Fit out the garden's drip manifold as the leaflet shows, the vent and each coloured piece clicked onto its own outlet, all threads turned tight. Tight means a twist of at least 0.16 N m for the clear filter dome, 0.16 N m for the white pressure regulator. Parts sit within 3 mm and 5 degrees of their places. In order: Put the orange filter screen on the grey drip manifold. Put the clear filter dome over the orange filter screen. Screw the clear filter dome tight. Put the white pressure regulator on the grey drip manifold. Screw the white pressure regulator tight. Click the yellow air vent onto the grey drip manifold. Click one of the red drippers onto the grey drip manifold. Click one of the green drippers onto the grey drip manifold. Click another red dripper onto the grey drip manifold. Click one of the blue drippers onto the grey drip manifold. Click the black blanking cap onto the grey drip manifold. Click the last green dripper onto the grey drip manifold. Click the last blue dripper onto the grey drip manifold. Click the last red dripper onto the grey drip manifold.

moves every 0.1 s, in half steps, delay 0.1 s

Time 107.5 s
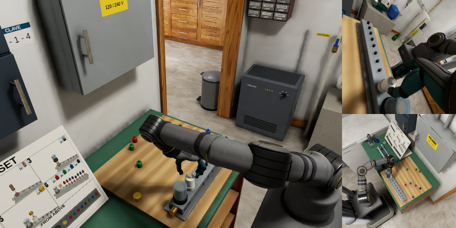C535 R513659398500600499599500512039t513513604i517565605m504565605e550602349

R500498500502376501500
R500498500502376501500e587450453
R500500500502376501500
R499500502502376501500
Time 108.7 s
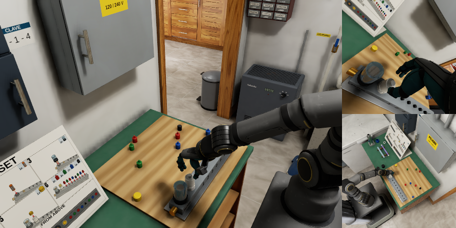C535 R513658397500600500423500564039t513513604i517565605m504565605e596570357

R503510503500436500500
R500510504500444500500
R501510503501444498500
R500510504501444498500
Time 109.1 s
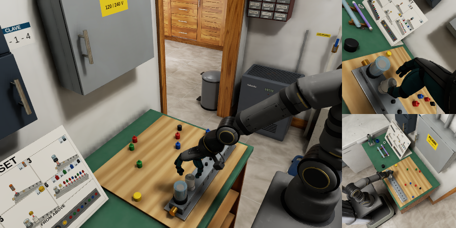C535 R513660397500600499404500527039t513513604i517565605m504565605e599567372

R501510503500442500500
R499508504499448502500
R499504504501466503500
R499500502
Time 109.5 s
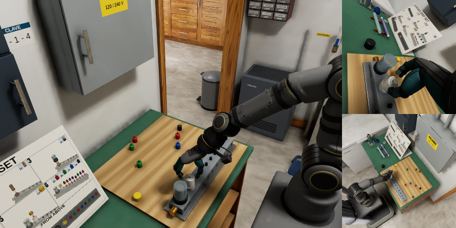C535 R514662397500600500400500493039t513513604i517565605m504565605e596567378

hold
hold
hold
R499508502
R499516502
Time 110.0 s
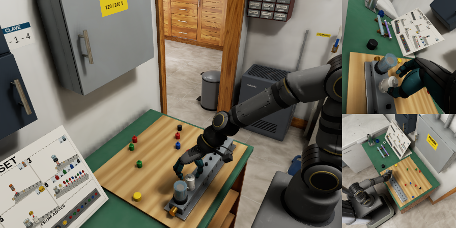C535 R514662397500600500401500490039t513513604i517565605m504565605e596567378

R499522502
R499520502
R499514502
hold
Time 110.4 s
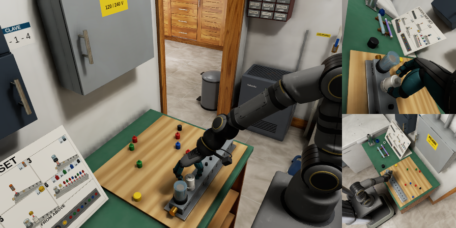C535 R513665397500600500401500490039t513513604i517565605m504565605e593567379

hold
R502500501
hold
Rt500502500i500497500m500498500
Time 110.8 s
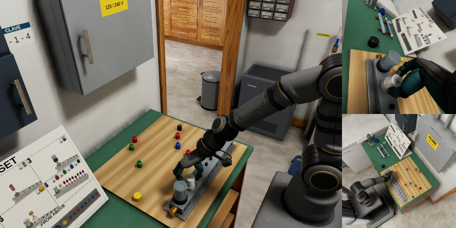C535 R514666397500600500401500490039t513513604i517565605m504565605e593567380

Rt500505500i500495500m500496500
Rm500496500
Ri500495500m500496500
Rt500499500i500495500m500496500
Ri500495500m500496500
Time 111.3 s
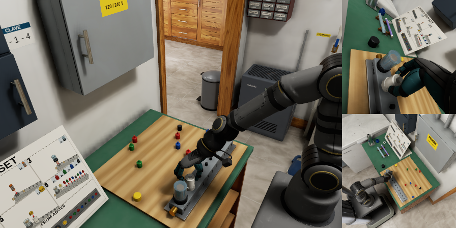C535 R514666397500600500401500490031t513517604i517560605m504561605e593567379

Ri500495500m500496500
Ri501500500m500496500
Rm500496500
Rt500503500i500496499m500499500
Rt501512499i499490498m500497499
Rt501513498i499489498
R499500502500504500500t501514497i499489497m500496498
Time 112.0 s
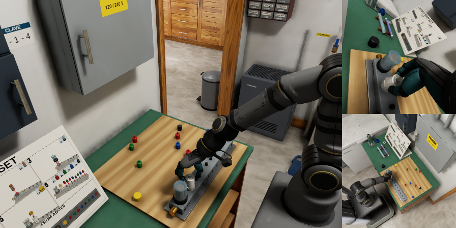C535 R513666397500600500401500490026t513517604i518556605m504556605e593567379

R499500502500522500500t501515497m500495498
R499500502498540499500
R501500503500544500500
R501500503500534500500t502516496i500489496
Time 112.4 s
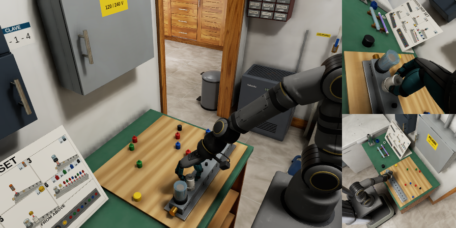C535 R513666397500600500400500506025t512518604i518555605m503556605e594567379

R501500503500526500500t502514497
R501500503500524500500t502516496i499487496
R499498502500524500500t503518495i499486496m500494498
R499498502500526500500t503516496i499488496
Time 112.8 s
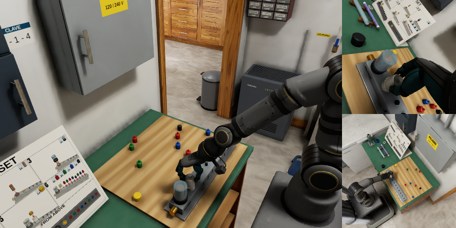C535 R513666397500600500403500523025t512518604i518555605m503556605e595567377

R499500502500528500500t504518495i499486496
R499500502500530500500t505521494i498485495m500493498
R499500502500530500500
R499498502500528500500
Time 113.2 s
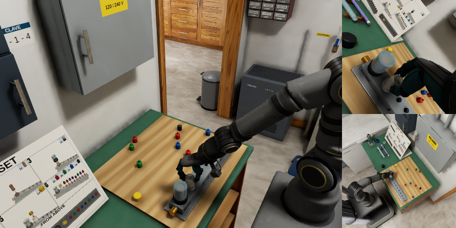C535 R513666397500600500408500539025t510518604i518555605m503556605e595567376

R500498504502528501500
R500498504502520501500
hold
Rt508521494
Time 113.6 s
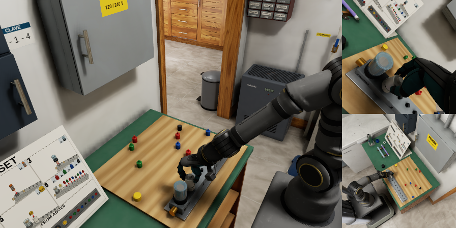C535 R513666397500600501415500552025t509518604i518555605m503556605e594567375

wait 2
Rt506514497i500490497m500495498
Rt501503500i500498500m500499500
Rt500499500i500501500m500501500
R501498503498502499500t500499500i499502500m500502500
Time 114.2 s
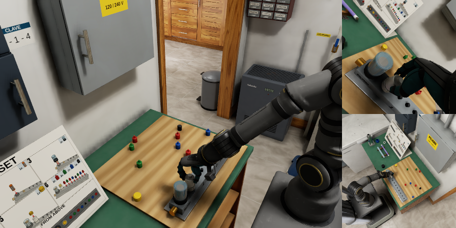C535 R513666397500600501415500552026t510518604i519555605m503556605e594567375

Rt500499500i499502500m500502500
Rt500498500i499502500m500503500
R499500502t501494500i500509500m500507500
Rt502495500i500510499
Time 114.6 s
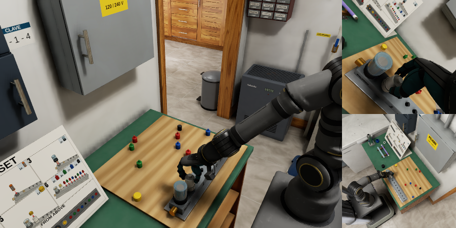C535 R513666398500600500415500553030t509516604i518558606m503559605e594567375

Rt503498500i500507499
Ri500502500
hold
Rt501501500
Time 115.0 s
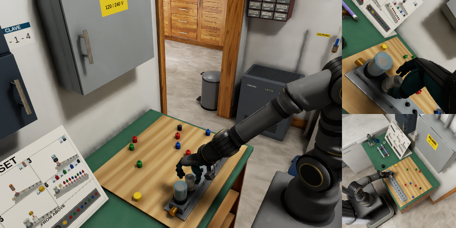C535 R513666398500600500415500553041t512512604i518566605m503565605e594567375

Ri500499500
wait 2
R501482503
R499460502
R496434500499500502500
R487422495497500503500
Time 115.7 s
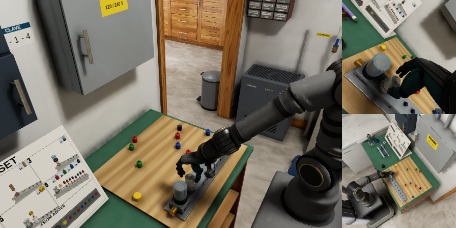C535 R513663398500600500415500553040t513513604i518566605m503565605e596567372

R458436486486500509500
R430468477475500514500
R410504478467502517500
R409528481467502519500
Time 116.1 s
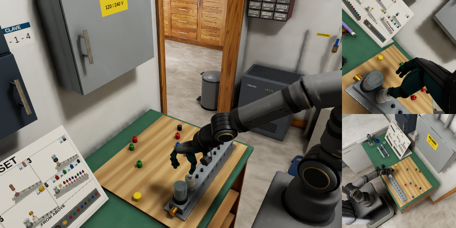C535 R507652395495600493415500553040t513513604i518566605m503565605e599567372

R415540492466502521500
R422544502464502520500
R431544516465502518500
R440544528465502518500
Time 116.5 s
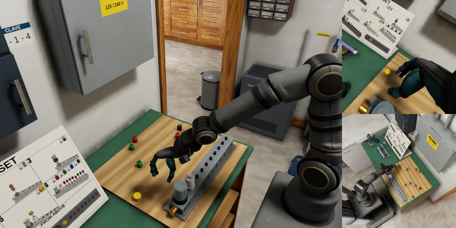C535 R490658392484594471416502554040t513513604i518566605m503565605e585569386

R448542540464502520500
R457542550465502523500
R465542555468502522500
R473544552473504519500
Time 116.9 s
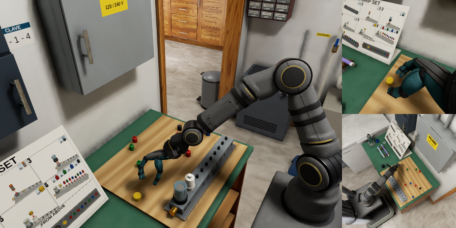C535 R479666397473583452416504554040t513513604i518566605m503565605e578580408

R482544536482502514500
R491540518
R498526506497500503500
hold
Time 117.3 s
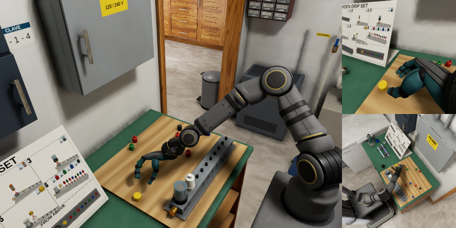C535 R475674404465574442416504555040t513513604i518566605m503565605e578595424

hold
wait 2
Rt500498501i500504501m501497498
Rt500491501i498511501m501485490
Rt500483500i496518500m501474475
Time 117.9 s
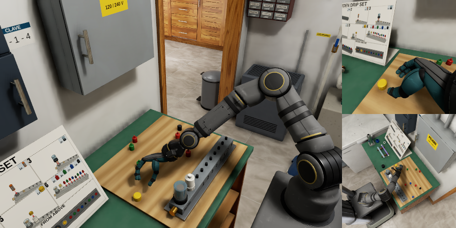C535 R475675405465573442416504555041t513512604i518566606m503565605e578596425

Rt500480499i495518498m501477466
Rt500484498i497513497m501486467
Rm501495483
hold
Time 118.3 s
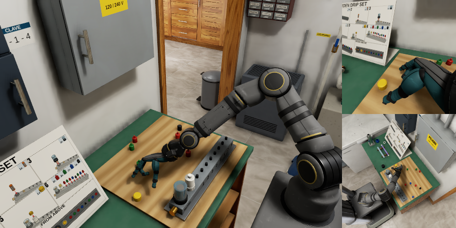C535 R475675404465573442416504555057t512493604i513586605m504538572e578596425

Rm500499497
Rt500502501i499497501m500500497
R497502497t500508501i499492501
R495506491t501511501i500488501
R492508488t500512501i500489500
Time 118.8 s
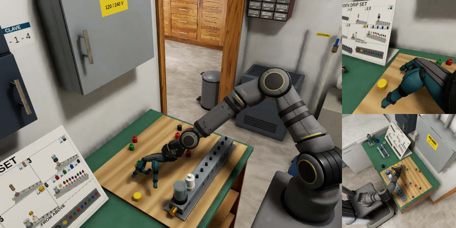C535 R475675404465573442416504555057t512491604i512584605m505537563e578596425

R492510488i500491499
R492510488t500506499i500491499
R492510486t500503498i500496500
R494508487t500507499i500495500
